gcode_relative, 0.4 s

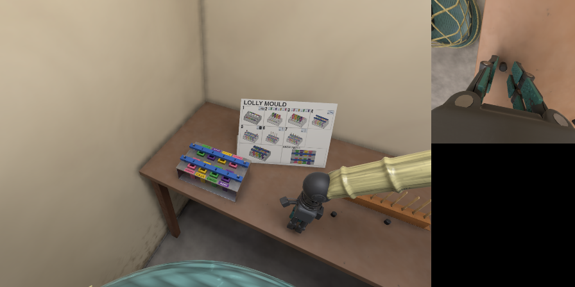R 542 -122 44, 0 1 -100, 100 -9 0, 30. Base. Camera 127 30 780, 66 26 -71, 37 -93 0

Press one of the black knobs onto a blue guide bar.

G91 G1 X-0.4 Y1.3 Z-20.1
